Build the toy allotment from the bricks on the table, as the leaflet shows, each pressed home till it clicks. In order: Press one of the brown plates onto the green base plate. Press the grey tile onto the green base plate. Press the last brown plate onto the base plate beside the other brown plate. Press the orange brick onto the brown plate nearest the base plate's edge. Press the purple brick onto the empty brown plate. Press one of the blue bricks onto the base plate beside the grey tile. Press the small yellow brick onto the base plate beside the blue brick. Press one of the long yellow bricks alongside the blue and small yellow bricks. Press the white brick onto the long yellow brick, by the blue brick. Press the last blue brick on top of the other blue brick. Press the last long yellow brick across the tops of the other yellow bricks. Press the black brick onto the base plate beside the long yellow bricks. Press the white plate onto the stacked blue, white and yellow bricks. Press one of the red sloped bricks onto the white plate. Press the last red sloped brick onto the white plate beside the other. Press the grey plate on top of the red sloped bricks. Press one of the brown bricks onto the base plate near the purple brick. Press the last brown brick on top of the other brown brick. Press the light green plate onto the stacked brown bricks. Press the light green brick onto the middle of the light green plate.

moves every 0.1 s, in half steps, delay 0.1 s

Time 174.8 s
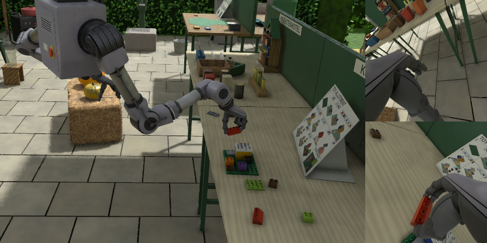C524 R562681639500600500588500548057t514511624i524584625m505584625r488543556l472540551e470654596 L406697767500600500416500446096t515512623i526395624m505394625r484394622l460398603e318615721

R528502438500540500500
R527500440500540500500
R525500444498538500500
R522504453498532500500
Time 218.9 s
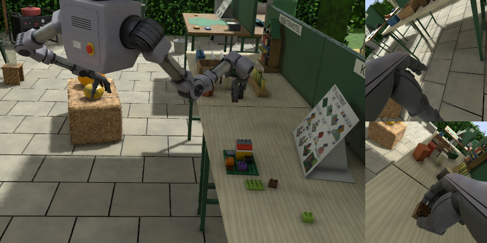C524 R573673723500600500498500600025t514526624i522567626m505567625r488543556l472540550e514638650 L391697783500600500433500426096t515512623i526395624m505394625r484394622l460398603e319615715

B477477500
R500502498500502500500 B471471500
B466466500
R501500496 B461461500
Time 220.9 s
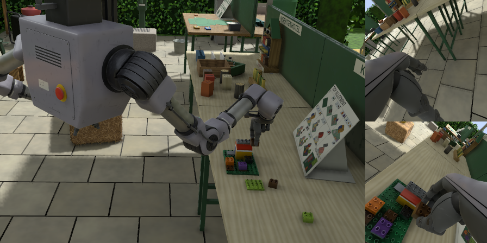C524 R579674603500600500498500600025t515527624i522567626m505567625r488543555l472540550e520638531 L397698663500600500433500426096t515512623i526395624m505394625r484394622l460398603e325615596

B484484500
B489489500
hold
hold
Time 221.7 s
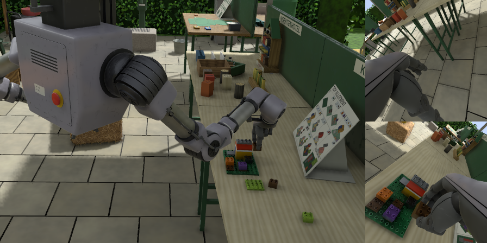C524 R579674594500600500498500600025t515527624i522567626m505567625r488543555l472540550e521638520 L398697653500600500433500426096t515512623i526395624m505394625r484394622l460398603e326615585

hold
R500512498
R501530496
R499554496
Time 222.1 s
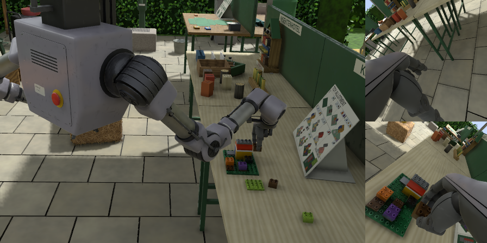C524 R580675593500600500498500600025t515527624i522567626m505567625r488543555l472540550e520638520 L398697653500600500433500426096t515512623i526395624m505394625r484394622l460398603e326615585

R499568496
R498574498
R500562498t504534486
R500542500
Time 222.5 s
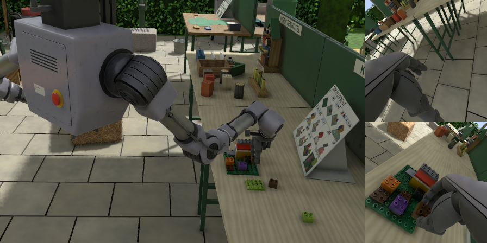C524 R579689593500600500498500600025t515527624i522567626m505567625r488543556l472540550e520640519 L398697653500600500433500426096t515512623i526395624m505394625r484394622l460398603e326615585

R500524500
R500510500
hold
hold
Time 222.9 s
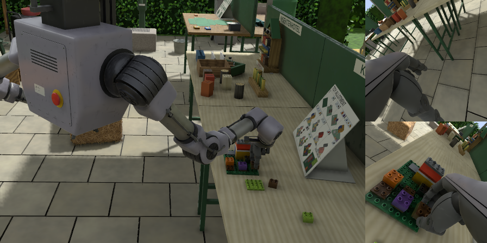C524 R579693593500600500498500600025t515527624i522567626m505567625r488543555l472540550e520640519 L398697653500600500433500426096t515512623i526395624m505394625r484394622l460398603e326615585

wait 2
R500504502
R502506502
R502508502500500502500
R500508502
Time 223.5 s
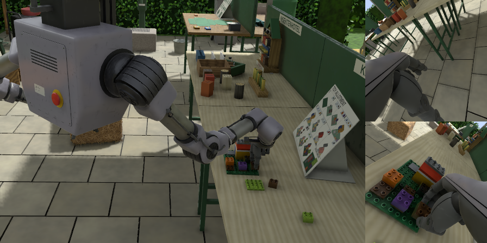C524 R579694593500600500498500600025t515527624i522567626m505567625r488543555l472540550e520639519 L398697653500600500433500426096t515512623i526395624m505394625r484394622l460398603e326615585

R500506500
R498506500
R500506500
R500506500
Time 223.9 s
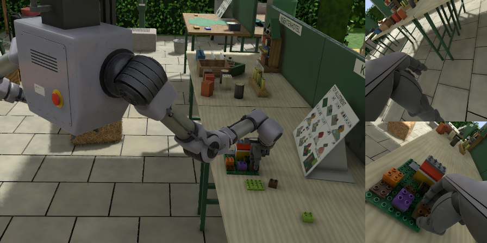C524 R579695593499600500498500600025t515527624i522567626m505567625r488543555l472540550e520639520 L398697653500600500433500426096t515512623i526395624m505394625r484394622l460398603e326615585

R500502500
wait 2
R498502500
R498504498
R498508498
R497514495
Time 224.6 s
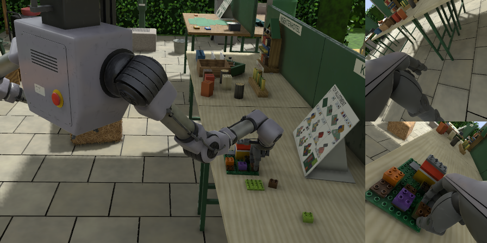C524 R579696593500600500498500600025t515527624i522567626m505567625r488543555l472540550e520639519 L398697653500600500433500426096t515512623i526395624m505394625r484394622l460398603e326615585

R497518495
R495520493
R495518493
R495520493
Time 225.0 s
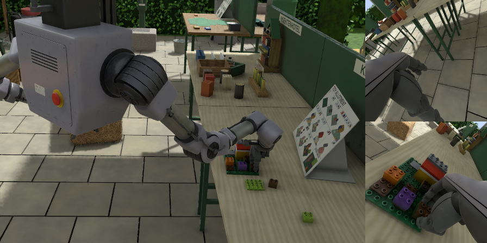C524 R579697593500600501498499600025t515526624i522567625m505567625r488543555l472540550e520639519 L398697653500600500433500426096t515512623i526395624m505394625r484394622l460398603e326615585

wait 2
R497510495t503527491i499485496m500487496
R498502498t501509498i500495499m500496499
R500502500t500499500i500501500m500500499
R500500500m500500499
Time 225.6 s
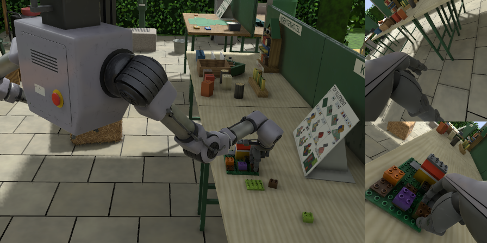C524 R579697593500600500498500600027t515525624i522567626m505567625r488543555l472540550e520639519 L398697653500600500433500426096t515512623i526395624m505394625r484394622l460398603e326615585

R500500500m500501500
Rt500500499i500501500
Rt500498500i500503500m500503500
R500498500t500495500i501505500m500506500r500499503l500499503
R500488500t500496500i500504500m500505500r500499505l500499504
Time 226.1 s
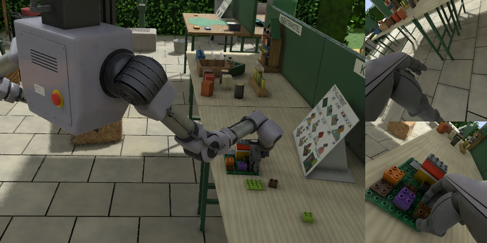C524 R579697593499600500498500600032t515523624i523570626m505570625r488543556l472540550e520639520 L398697653500600500433500426096t515512623i526395624m505394625r484394622l460398603e326615585

R503474496t500498500i500501499r500499505l500499505
R510460483500506500500i500500499r500499505l500499505
R519454464500514500500m500499500r500499505l500499504
R535464438500524500500i500501500r500499504l500499503
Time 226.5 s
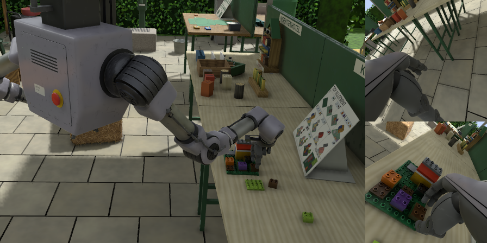C524 R581691591500600500501500600038t515520624i523573625m505574625r489541562l473538557e520640518 L398697653500600500433500426096t515512623i526395624m505394625r484394622l460398603e326615585

R543484419500530500500r500499503l500499502
R546498415500532500500
R543504419498530500500l500500501
R532510442498522500500
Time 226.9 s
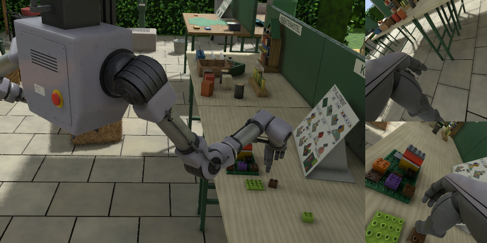C524 R589688575500600500522500598038t515520624i523573625m505573625r489540566l473537559e521645506 L398697653500600500433500426096t515512623i526395624m505394625r484394622l460398603e326615585

R523516461500516500500
R511516481
R503514492500502500500
hold
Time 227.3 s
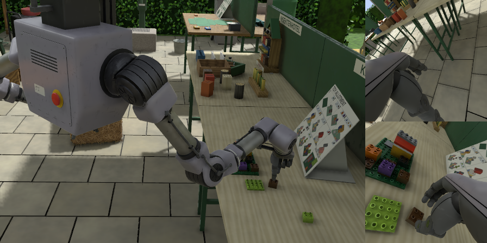C524 R593690568500600500531500595038t515520624i523573625m505573625r489540566l473538560e522647498 L398697653500600500433500426096t515512623i526395624m505394625r484394622l460398603e326615585

hold
hold
R500506502
R500514502500502500500
R500522500
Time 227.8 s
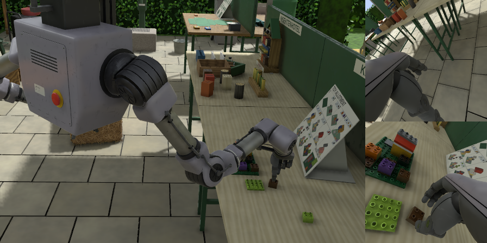C524 R593691568500600500531500595038t515520624i523573625m505573625r489540566l473538560e522647498 L398697653500600500433500426096t515512623i526395624m505394625r484394622l460398603e326615585

R498528500
R498526500
R500522500t500501500m500499500
R502514500t500504500i500496500m500496500
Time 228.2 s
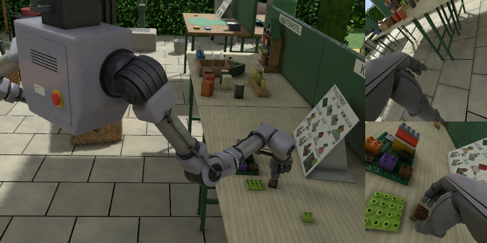C524 R593696568500600500532500595038t515520624i523573625m505573625r489540566l473538560e521648499 L398697653500600500433500426096t515512623i526395624m505394625r484394622l460398603e326615585

R500510500m500496500
R500504500t500504500m500496500
Rt500504500i500497500m500496500
Ri500497500m500496500
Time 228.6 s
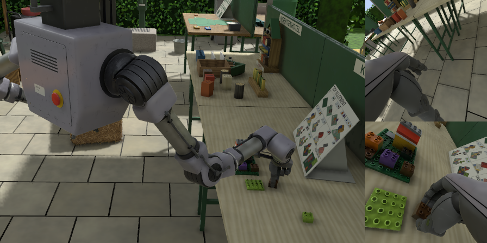C524 R593698568500600500532500595031t515523624i523570625m505569625r489540566l473538560e521648499 L398697653500600500433500426096t515512623i526395624m505394625r484394622l460398603e326615585

Rt500499500i500497500m500501500
Rt500506499i500499500m500497499
Rt502520494i499493498m500491496r500500498l500500498
Rt503533488i499487496m500485494r500500497
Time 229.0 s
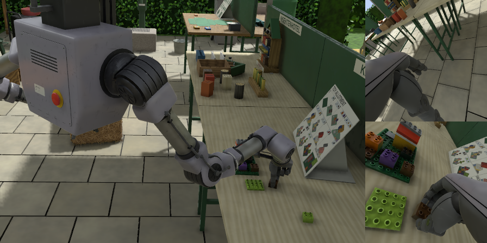C524 R593698568500600500532500595028t515524624i522568625m505568625r489540566l473538560e521648499 L398697653500600500433500426096t515512623i526395624m505394625r484394622l460398603e326615585

Rt504534487i499484495m500484493l500500497
R500498500i499483495m500483493r500500497
R500486500r500500497l500500498
R500472502l500500498
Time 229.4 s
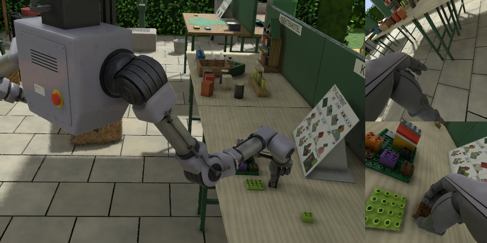C524 R593698568500600500532500595025t515527624i522568625m505567625r489540562l473538556e521648499 L398697653500600500433500426096t515512623i526395624m505394625r484394622l460398603e326615585

R492452515500496500500r500500497l500500498
R482440532500488500500
R468450558500478500500r500501497l500501498
R457470581500468500500
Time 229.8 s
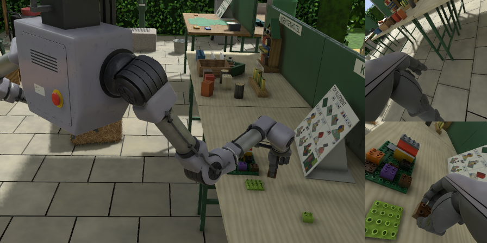C524 R592690571500600500529500596025t515527624i522568625m505567625r489540559l473538554e521647501 L398697653500600500433500426096t515512623i526395624m505394625r484394622l460398603e326615585

R452488588500466500500
R455498581500468500500r500501499l500501498
R465508562500474500500
R478516541500482500500
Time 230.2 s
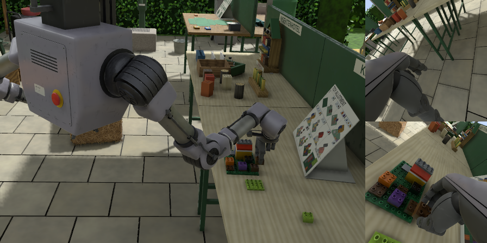C524 R582686588500600500506500600025t515527624i522568625m505567625r488541557l473539553e520642515 L398697653500600500433500426096t515512623i526395624m505394625r484394622l460398603e326615585

R487516520r500501499l500501499
R495512507
hold
hold
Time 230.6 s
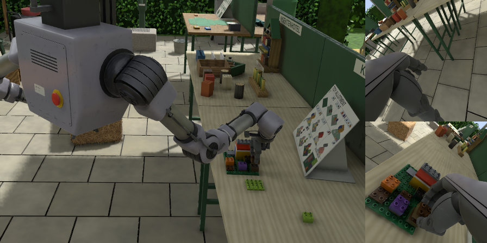C524 R579689593500600500498500600025t515527624i522568625m505567625r488543556l472540551e519639519 L398697653500600500433500426096t515512623i526395624m505394625r484394622l460398603e326615585

hold
hold
R500504498500500502500
R500506498
R500506498502500502500
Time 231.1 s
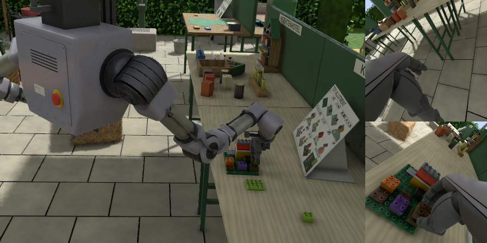C524 R579689593500600500498500600025t515527624i522568625m505567625r488543556l472540551e520639519 L398697653500600500433500426096t515512623i526395624m505394625r484394622l460398603e326615585

R500508498
R500508498
R500506498
R500504500
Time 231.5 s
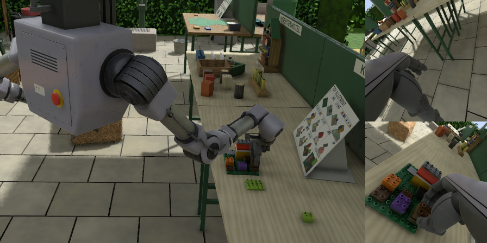C524 R579690593499600501498499600025t515527624i522568625m505567625r488543556l472540551e520639519 L398697653500600500433500426096t515512623i526395624m505394625r484394622l460398603e326615585

R498504500
R498502500
R500502500
hold
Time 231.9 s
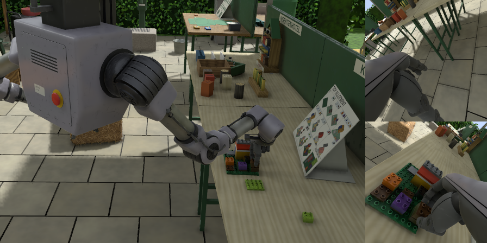C524 R579691593499600501498499600025t515527624i522568625m505567625r488543556l472540551e520640519 L398697653500600500433500426096t515512623i526395624m505394625r484394622l460398603e326615585

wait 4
R500500498
hold
hold
hold
R500502500
R500504498
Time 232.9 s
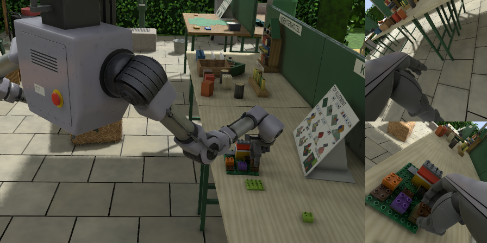C524 R579691593499600501498499600025t515527624i522568625m505567625r488543556l472540551e520640519 L398697653500600500433500426096t515512623i526395624m505394625r484394622l460398603e326615585

hold
hold
R500506498
R498508498
R498510498
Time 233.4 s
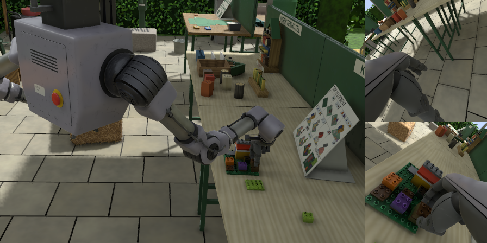C524 R579691593499600501498499600025t515527624i522568625m505567625r488543556l472540551e520640518 L398697653500600500433500426096t515512623i526395624m505394625r484394622l460398603e326615585

R497516495
R497518495
R495520493
R495520493
